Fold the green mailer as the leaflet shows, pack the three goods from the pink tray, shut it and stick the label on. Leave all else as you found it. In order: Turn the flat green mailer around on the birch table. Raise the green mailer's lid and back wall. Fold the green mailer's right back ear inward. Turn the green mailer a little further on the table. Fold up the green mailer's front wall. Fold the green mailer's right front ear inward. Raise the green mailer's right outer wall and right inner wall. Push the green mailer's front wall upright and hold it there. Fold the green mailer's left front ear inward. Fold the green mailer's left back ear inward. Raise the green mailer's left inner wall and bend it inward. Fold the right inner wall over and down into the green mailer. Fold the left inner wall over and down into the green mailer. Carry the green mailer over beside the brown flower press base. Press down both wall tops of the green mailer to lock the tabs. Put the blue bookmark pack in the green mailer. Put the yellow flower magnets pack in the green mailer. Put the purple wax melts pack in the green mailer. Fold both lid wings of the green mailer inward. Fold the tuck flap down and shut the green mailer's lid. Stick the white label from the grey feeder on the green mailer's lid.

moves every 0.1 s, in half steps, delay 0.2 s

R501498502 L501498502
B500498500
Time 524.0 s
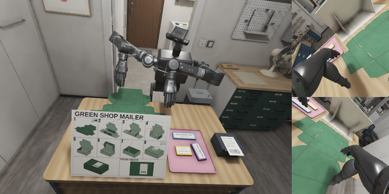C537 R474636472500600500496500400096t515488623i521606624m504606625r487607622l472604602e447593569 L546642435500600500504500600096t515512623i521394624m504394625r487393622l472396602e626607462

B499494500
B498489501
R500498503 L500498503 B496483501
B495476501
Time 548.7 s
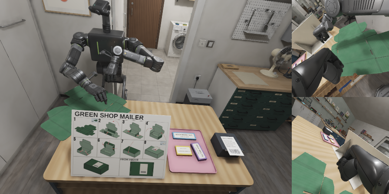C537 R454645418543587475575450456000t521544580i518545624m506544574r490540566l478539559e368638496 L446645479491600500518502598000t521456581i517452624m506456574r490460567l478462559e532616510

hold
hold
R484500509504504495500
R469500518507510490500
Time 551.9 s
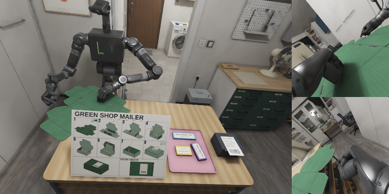C537 R361678439578531446442506419000t521544580i518545624m506544574r490540566l478539559e340680559 L433672455461582459558557558000t521456581i517448626m506456574r490460567l478462559e535642525

R565498447500502500500 Li501507498
R556480462 Li501505498
R536464478 Li501506498
R518452487501500502500e506494478 Li501507497
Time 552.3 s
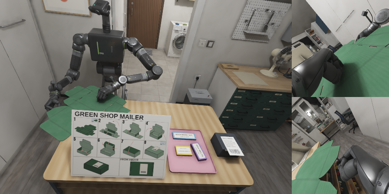C537 R373681426578530445440509420000t521544580i518545624m506544574r490540566l478539559e352681549 L432672455461582459558557558000t521456581i517449626m506456574r490460567l478462559e535642524

R513450491504496502500 Li501505498
R519450491505494504500
R524444495508492504500
R526436501509492506500
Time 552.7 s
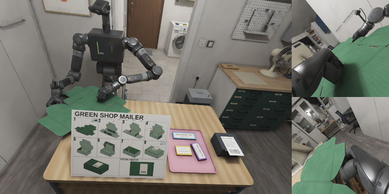C537 R377672424578532447441509420000t521544580i518545624m506544574r490540566l478539559e352679544 L432672455461582459558557558000t521456581i517451625m506456574r490460567l478462559e535641524

R525424514510490507500
R527418527512488506500 Li501505498
R529418540512488506500i499502501
R535424551513488508500
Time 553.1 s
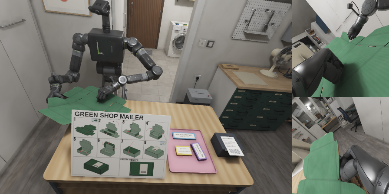C537 R382660426580539454446512417000t521544580i518545624m506544574r490540566l478539559e351676537 L432672454461582459558557558000t521456581i517451625m506456574r490460567l478462559e535641524

R539436561513486508500i499503501
R542446568513486508500i499503501
R547460575511488509500
R548474579510490507500t501500501
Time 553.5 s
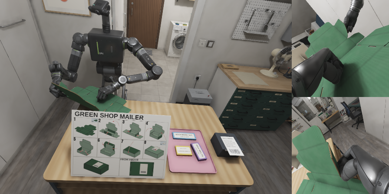C537 R389646437581546464452517414000t521545580i517548625m506544574r490540566l478539559e349673532 L432672454461582458558557558000t521456581i517451625m506456574r490460567l478462559e535641524

R550490582508492504500
R550504582t501499501i500499500
R545518576503496500500i500498499 Li501506498
R539522563501498502500
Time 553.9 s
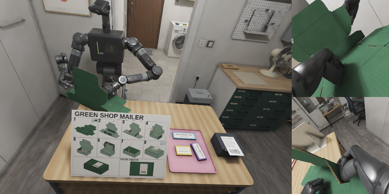C537 R398642453581551471456520412000t521545580i517550625m506544574r490540566l478539559e351675535 L432672454461582458558557558000t521456581i517451625m506456574r490460567l478462559e535641524

R520514530499500506500
R498502497496500508500i500501501 Li501507498
R473490456491500514500t499500500 Li501508497
R456486426485502521500 Li502509497
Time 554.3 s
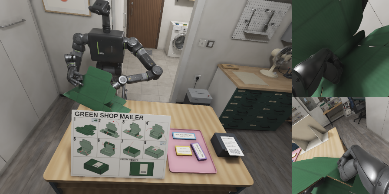C537 R404645463580553471456519412000t522544581i517549625m506544574r490540566l478539559e352678540 L433672455461582458558557558000t521456581i517450625m506456574r490460567l478462559e535642524

R441492412484504522500i500498499e460470465 Li502510496
R431504416484504519500
R419518433485502516500t500500499 Li502512496
R411530453488502514500i500497499 Li501511496
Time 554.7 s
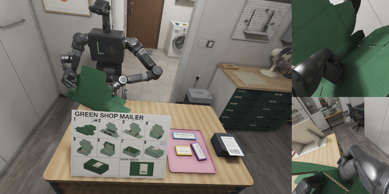C537 R394643448572560465454504412000t521544581i517549625m506544574r490540566l478539559e345672533 L433672455461582458558557558000t521456581i517449625m506456574r490460567l478462559e535642524

R408544483491504511500 Li502514495
R418552510493504510500 Li502512495
R438564530493502510500i500499500 Li502512495
R465572543491502509500
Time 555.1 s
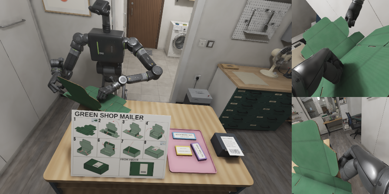C537 R376650440565564459452493412000t521544580i518546624m506544574r490540566l478539559e335672542 L432672455461582458558557558000t521456581i517451625m506456574r490460567l478462559e535642524

R499570543491502509500i500501501 Li502512495
R529554536494502509500i500502501
R546520533497500510500 L500520503504500499500
R549482533500498510500
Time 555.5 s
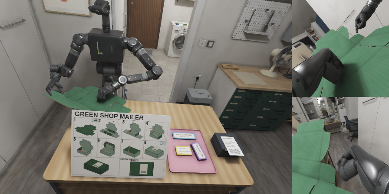C537 R371664448561565454452484414000t521544580i518546624m506544574r490540566l478539559e335677558 L432672455461582458558557558000t521456581i517450625m506456574r490460567l478462559e535642524

R556458533501498512500 Li502513495
R562452527502498516500
R573458509501496519500 Li503514494
R579468489501496519500
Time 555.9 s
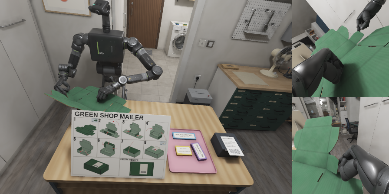C537 R381661456555570454454480413000t521544580i517549625m506544574r490540566l478539559e341679556 L432672455460582458557558558000t521456581i517451625m506456574r490460567l478462559e535642524

R573484474503496518500
R556494469502498516500i500499499
R530488480501498512500i499498499e517488455 Li503514494
R506474498i500498499 Li503515494
